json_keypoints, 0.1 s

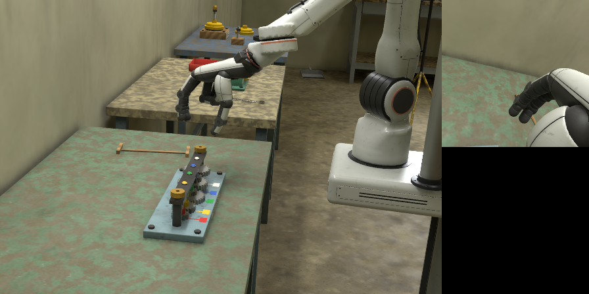R 519 210 169, 22 8 -97, 89 -41 17, 80, tips 21 16 176, 33 116 178, 9 117 178, -14 56 93, -30 55 84. Base. Camera 144 1722 628, 19 -93 -32, -97 -22 5
{"arm": {"points": [492.6, 199.7, 286.1, 474.2, 230.4, 161.1, 563.4, 189.0, 177.6], "thumb": [21.3, 15.8, 176.4], "index": [33.4, 116.4, 177.7], "middle": [9.2, 117.3, 177.9], "ring": [-13.7, 56.5, 93.4], "little": [-30.2, 55.3, 84.4]}, "base": [0.0, 0.0, 0.000]}

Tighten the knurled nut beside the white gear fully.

{"arm": {"points": [481.9, 196.5, 297.1, 481.2, 233.8, 172.6, 567.1, 190.5, 199.1], "thumb": [21.7, 15.8, 176.2], "index": [33.4, 116.7, 177.7], "middle": [9.1, 117.4, 177.8], "ring": [-13.6, 56.2, 93.1], "little": [-29.9, 55.2, 84.2]}, "base": [-0.1, -0.1, 0.000]}
